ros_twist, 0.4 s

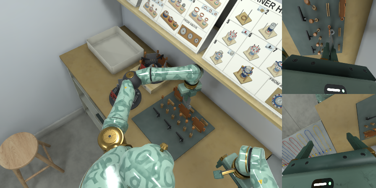R 402 -89 323, -1 0 -100, 0 100 0, 110. L 533 357 193, 1 0 -100, 99 -13 1, 2. Base. Camera 21 -150 1169, 25 53 -81, 90 -45 -1

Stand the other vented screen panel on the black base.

right_twist: {linear: {x: 0.000, y: 0.000, z: 0.000}, angular: {x: 0.00, y: 0.00, z: 0.00}}
right_gripper: {position: 0.110}
left_twist: {linear: {x: -0.153, y: 0.176, z: 0.030}, angular: {x: -0.02, y: -0.01, z: -0.55}}
left_gripper: {position: 0.000}
cmd_vel: {linear: {x: 0.000, y: 0.000}, angular: {z: 0.000}}
